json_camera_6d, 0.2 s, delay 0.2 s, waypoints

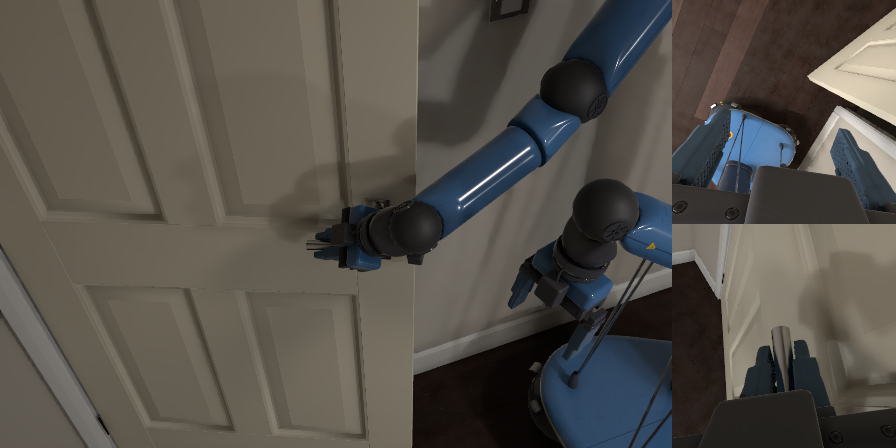R -18 37 1249, -59 14 79, 7 -97 23, 20. L 294 140 1053, -13 70 70, -60 -62 51, 94. Camera 1942, -7 -69 -72
{"right": {"position": [-0.018, 0.037, 1.249], "rotation": [-0.804, -0.187, -0.565, 0.067, -0.972, 0.226], "gripper": 0.020}, "left": {"position": [0.294, 0.140, 1.053], "rotation": [-0.791, 0.357, -0.497, -0.598, -0.619, 0.509], "gripper": 0.094}}

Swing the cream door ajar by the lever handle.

{"right": {"position": [-0.018, 0.037, 1.250], "rotation": [-0.804, -0.190, -0.564, 0.066, -0.970, 0.232], "gripper": 0.036}, "left": {"position": [0.294, 0.140, 1.053], "rotation": [-0.794, 0.359, -0.491, -0.596, -0.622, 0.509], "gripper": 0.094}}
